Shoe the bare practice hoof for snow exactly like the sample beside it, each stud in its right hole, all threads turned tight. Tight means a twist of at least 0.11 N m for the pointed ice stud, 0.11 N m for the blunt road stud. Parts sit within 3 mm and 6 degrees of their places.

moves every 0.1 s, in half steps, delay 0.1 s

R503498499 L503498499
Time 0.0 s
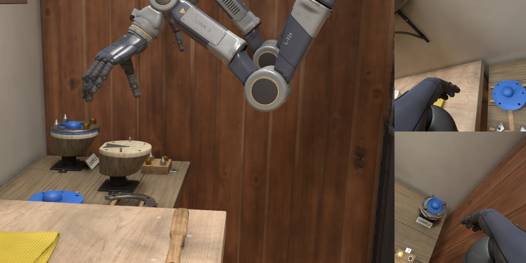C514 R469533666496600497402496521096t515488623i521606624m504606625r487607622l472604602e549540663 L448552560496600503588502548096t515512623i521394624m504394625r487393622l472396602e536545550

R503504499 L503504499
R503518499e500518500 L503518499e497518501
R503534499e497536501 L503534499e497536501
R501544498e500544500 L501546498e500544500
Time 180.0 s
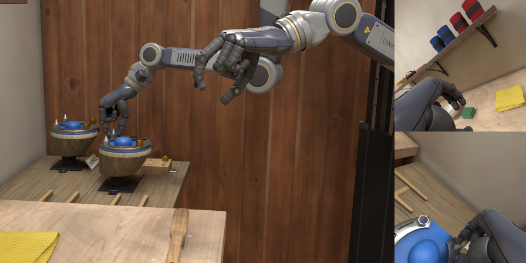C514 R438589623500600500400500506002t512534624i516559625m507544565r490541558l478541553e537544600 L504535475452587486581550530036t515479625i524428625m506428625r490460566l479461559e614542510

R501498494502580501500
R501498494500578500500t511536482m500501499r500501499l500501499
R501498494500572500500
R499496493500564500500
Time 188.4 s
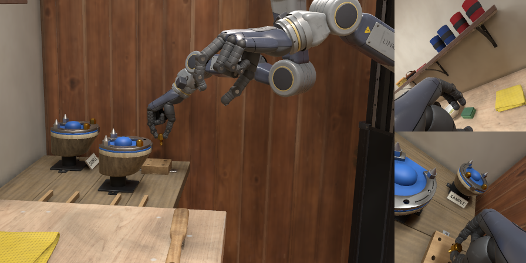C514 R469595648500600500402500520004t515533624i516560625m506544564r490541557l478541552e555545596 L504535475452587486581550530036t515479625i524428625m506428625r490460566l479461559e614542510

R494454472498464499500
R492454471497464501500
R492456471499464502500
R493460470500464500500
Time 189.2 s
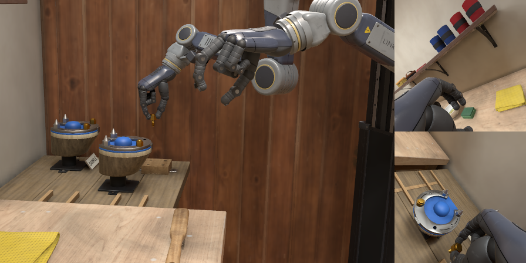C514 R464578633500600500407500464004t515533624i516560625m506545563r490542556l478542551e544545597 L504535475452587486581550530036t515479625i524428625m506428625r490460566l479461559e614542510

R487494451500462500500
R488502453500464500500
R491510461500466500500
R493514474498472499500
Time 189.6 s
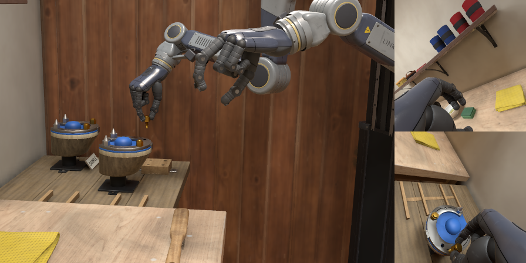C514 R461578623500600500421500439004t515533624i516560625m506545563r490542556l478542551e540545598 L504535475452587486581550530036t515479625i524428625m506428625r490460566l479461559e614542510

R497516487498480499500
R502512496499488502500
R503506499
hold
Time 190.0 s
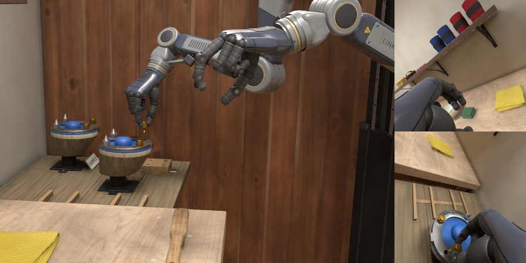C514 R460581620500600500430500429004t515533624i516560625m506545563r490542556l478542551e537544599 L504535475452587486581550530036t515479625i524428625m506428625r490460566l479461559e614542510

R503498499500500500500
hold
R503502499
R504508500
R505514498503500499500
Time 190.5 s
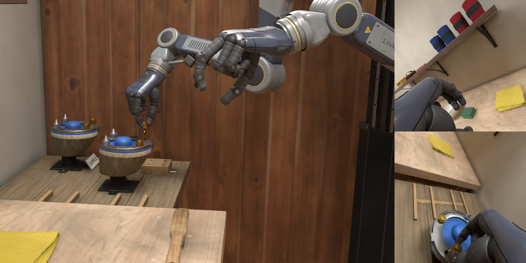C514 R460581620500600500430500429004t515533624i516560625m506545563r490542556l478542551e537544599 L504535475452587486581550530036t515479625i524428625m506428625r490460566l479461559e614542510

R503512499
R503510499
R502510501
R502506501
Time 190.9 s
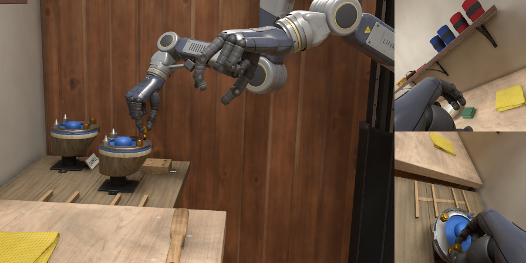C514 R461584620500600501430501429004t515533624i516560625m506545563r490542556l478542551e538545598 L504535475452587486581550530036t515479625i524428625m506428625r490460566l479461559e614542510

R502502501
hold
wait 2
R503500499
R502504501
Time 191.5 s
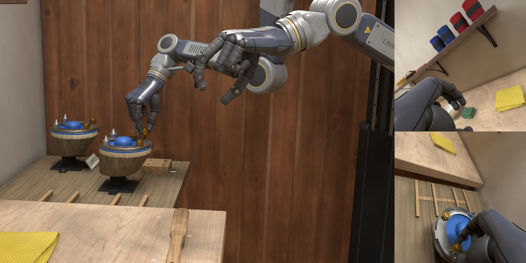C514 R460585620500600501430501429004t515533624i516560625m506545563r490542556l478542551e538545598 L504535475452587486581550530036t515479625i524428625m506428625r490460566l479461559e614542510

R502508501
R504508502
R504504500
hold
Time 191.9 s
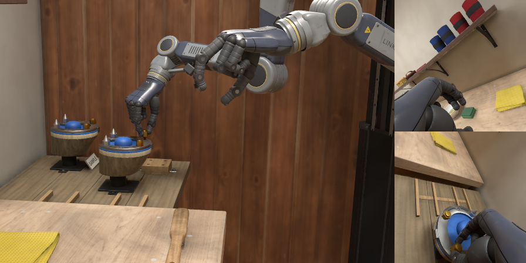C514 R460587620500600501430501429004t515533624i516560625m506545563r490542556l478542551e538545598 L504535475452587486581550530036t515479625i524428625m506428625r490460566l479461559e614542510

hold
R503502499
R502504501500508500500
R502504501500544500500
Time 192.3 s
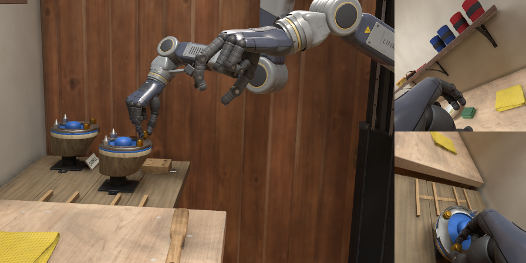C514 R461587620500600501430501429004t515533624i516560625m506545563r490542556l478542551e538545598 L504535475452587486581550530036t515479625i524428625m506428625r490460566l479461559e614542510

R503500499500580500500
R503500499500588500500
R503500499499584502500t503515495i502485494r499501499
R503500499501582503500
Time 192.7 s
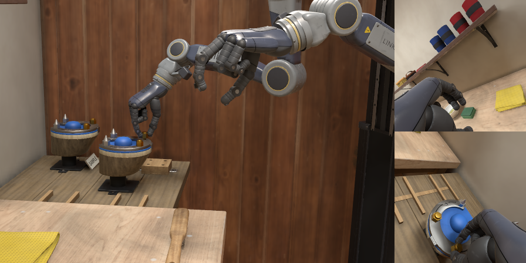C514 R460588620501600500405501470004t515533624i516560625m506545563r490542556l478542551e552545597 L504535475452587486581550530036t515479625i524428625m506428625r490460566l479461559e614542510

R502500501502578501500
R503500499500576500500
R503500499500578500500
R503500499500580500500
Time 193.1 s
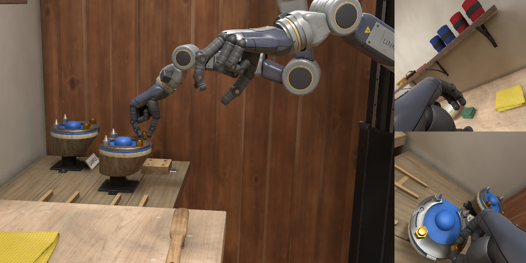C514 R460588620501600500404501529004t515533624i516560625m506545563r489543556l478542551e562544599 L504535475452587486581550530036t515479625i524428625m506428625r490460566l479461559e614542510

R503500499500584500500
R503500499501594498500
R503500499501600498500
R503498499503602499500
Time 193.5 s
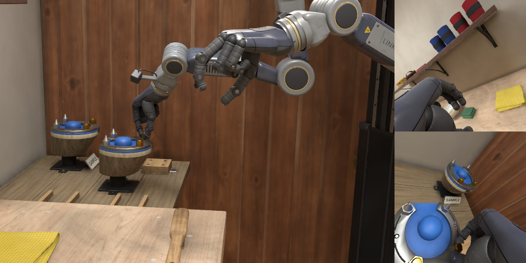C514 R460588620500600499442501581004t515533623i516560625m506545563r489543556l478542551e555545600 L504535475452587486581550530036t515479625i524428625m506428625r490460566l479461559e614542510

R503498499501602498500
R503498499500602500500
R503498499500602500500
R503498499499602497500
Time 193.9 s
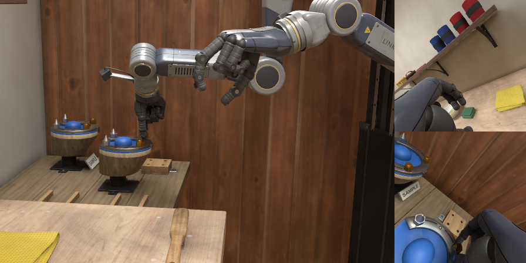C514 R460588620499600500515500599004t516533624i516560625m506545563r489543556l478542551e535544596 L504535475452587486581550530036t515479625i524428625m506428625r490460566l479461559e614542510

R503498499499586497500
R501498498500546500500
hold
hold
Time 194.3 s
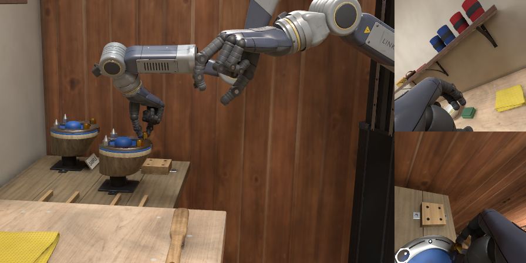C514 R460588620500600501568499574004t516533623i516560625m506545563r489543556l478542551e519539592 L504535475452587486581550530036t515479625i524428625m506428625r490460566l479461559e614542510

hold
R501498498498494499500t501509498i501490497
R501496498498482499500t500502500i500498500
R501496498500450500500t500499500i500501500
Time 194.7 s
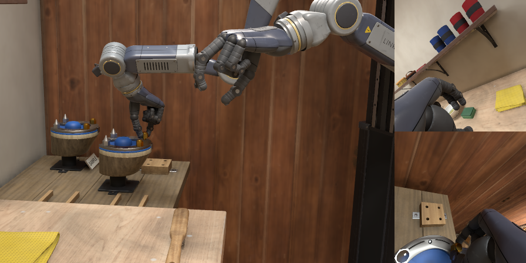C514 R460588620500600500567500575004t516533624i516560625m506545563r489543556l478542551e519539592 L504535475452587486581550530036t515479625i524428625m506428625r490460566l479461559e614542510

R503498499500416500500t500497500i500502500
R503498499500400500500t500496499i500502499
R503498499499398502500t500497500
R503498499499400502500
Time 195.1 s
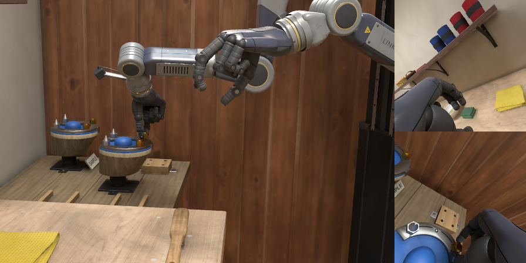C514 R460588620501600500517500598009t516531624i515564626m506545563r489543556l478542551e534544595 L504535475452587486581550530036t515479625i524428625m506428625r490460566l479461559e614542510

R503500499500400500500
R502500501500398500500i500501500m500499503r500498502l500499502
R504500502500400500500m500499504r500499504l500499503
R504498502499408502500t499499500m500499505r500499504l501499504
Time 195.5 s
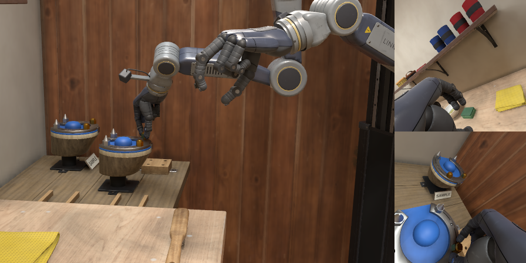C514 R460588620501600500443501582011t516529624i515565625m506544563r489542556l478541551e554545600 L504535475452587486581550530036t515479625i524428625m506428625r490460566l479461559e614542510

R504500502499416502500i500501500m500500505r500499504l501499504
R502500501500420500500m500500505r500499505l501499504
R501500503500424500500m500500505r500499505l501499503
R501500503499424502500m500499503r500499503l501499503
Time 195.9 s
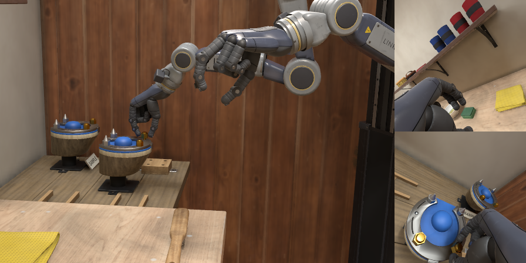C514 R460588619501600500404501529012t515528624i515566625m506543569r490540562l478540556e561544599 L504535475452587486581550530036t515479625i524428625m506428625r490460566l479461559e614542510

R504500502500420500500m500500502r500500502l500500502
R502498501500414500500t500499500m500501502l500500501
R503498499500408500500m500501502
R503500499500402500500
